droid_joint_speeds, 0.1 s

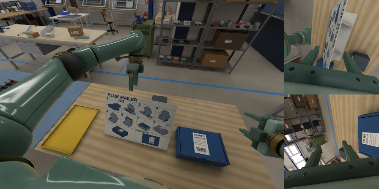R joints 52 84 -77 139 27 -60 5, 424 -315 1179, 82 8 -57, -56 -6 -82, 60. L joints 84 23 -81 61 148 -139 4, 499 190 1190, -35 0 -94, 93 4 -35, 70. Torso joints 529. Base. Head 17 46. Camera 98 23 1568, 67 20 -72, 28 -96 0

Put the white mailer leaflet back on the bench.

[0.00, -0.01, 0.00, -0.02, 0.01, 0.01, -0.02, 0.45, 0.09, 0.32, 0.09, 0.45, -0.14, 0.08, 0.05, 0.36, 0.000, 0.000, 0.000, 0.00, 0.00, 0.00]
